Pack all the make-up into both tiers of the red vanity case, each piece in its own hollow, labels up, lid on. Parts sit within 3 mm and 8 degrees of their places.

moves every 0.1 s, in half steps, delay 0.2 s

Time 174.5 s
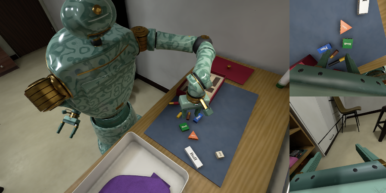C548 R342717365467528410407506536110e365637381 L540642343500600500401500486048e562593414

L482518476498484501500
L491512489
L496504495499498498500
hold
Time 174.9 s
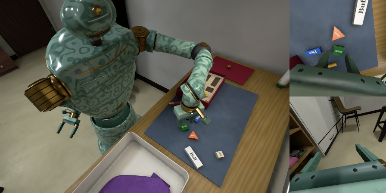C548 R342717365467528410407506536110e365637381 L535647337500600500404500471048e559598405

L498500501500500500500
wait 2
L500508500
L500518500
L498524501
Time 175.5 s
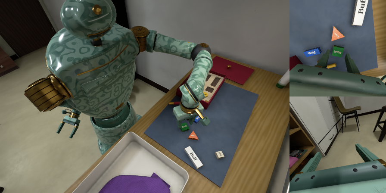C548 R342717365467528410407506536110e365637381 L535647336500600499404500470048e559598405

L498524501
L500516500
hold
hold
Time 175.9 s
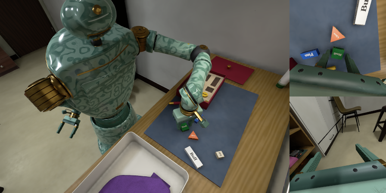C548 R342717365467528410407506536110e365637381 L535652337500600500404500470048e559601405

hold
L498498501500500500483
hold
hold
L500500500
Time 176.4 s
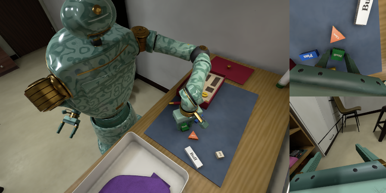C548 R342717365467528410407506536110e365637381 L535652336500600500404500470036e559601405

hold
L500500500500500500493
L500500500500500500504
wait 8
L502486503500498500500
L507470510500496500500
L522452526500492500500
L538444546500486500500
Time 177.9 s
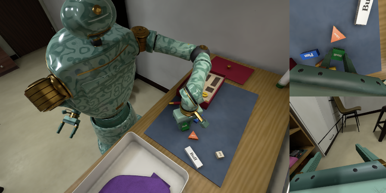C548 R342717365467528410407506536110e365637381 L535651337500600500405500470035e559601405

L551448567500478500500
L559458576500476500500
L561468579503474500500
L565474581503474500500
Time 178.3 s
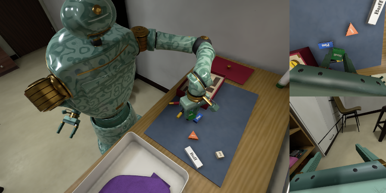C548 R342717365467528410407506535110e365637381 L545639349500600499410500457035e563594420

L565478581500474500500
L565480581500474500500
L565480581502472499500
L565484581502472499500
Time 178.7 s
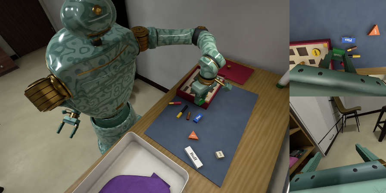C548 R342717365467528410407506536110e365637381 L559635366500600499420499441035e563590438

L565492581500474500500
L564504580500476500500
L550524565502480499500
L534538544502484499500
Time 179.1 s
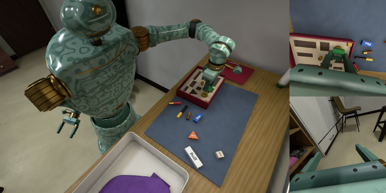C548 R342717365467528410407506536110e365637381 L571633381500600499431499428035e561589451

L518540524
L506530508
L500514500500500500500
hold
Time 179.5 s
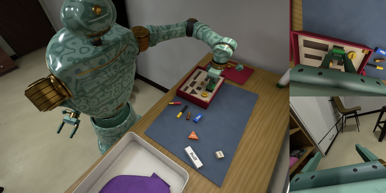C548 R342717365467528410407506536110e365637381 L578641389501600500438500422035e557591459

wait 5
L498498501
hold
hold
hold
L500504500
